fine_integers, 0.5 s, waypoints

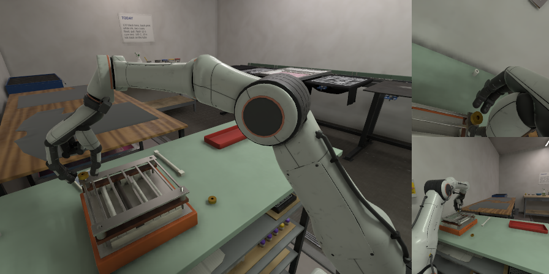R 667 345 135, -1 -2 -100, 34 94 -2, 35, tips 20 38 177, 34 95 178, 9 95 178, -14 57 94, -31 55 85. Base. Camera 57 355 468, 73 -53 -42, -60 -80 -2
66694,34519,13467,-5454,-30900,346,3520,2036,3842,17676,3364,9512,17784,923,9471,17779,-1427,5680,9406,-3059,5504,8475,0,0,0

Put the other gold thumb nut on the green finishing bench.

66705,34490,13461,-5453,-30896,363,1990,2138,4640,17673,3365,8727,17790,922,8548,17783,-1434,5682,9403,-3032,5499,8479,-6,9,-4
